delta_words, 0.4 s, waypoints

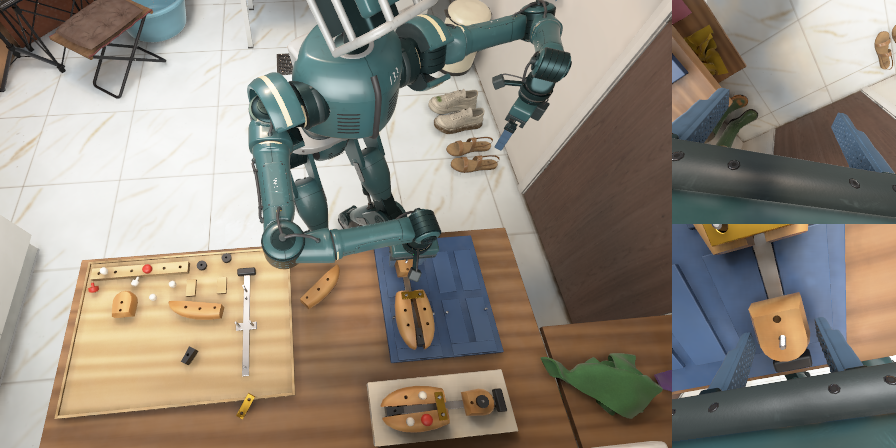R 199 944 386, -1 100 2, -100 -1 -9, 64. L 469 775 687, -1 100 1, 59 0 81, 110. Base. Camera 1756, 1 89 46, 100 -2 0

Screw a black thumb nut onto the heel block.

R left 49 up 63 near 13 cw 1 close 26 L right 0 B500500500
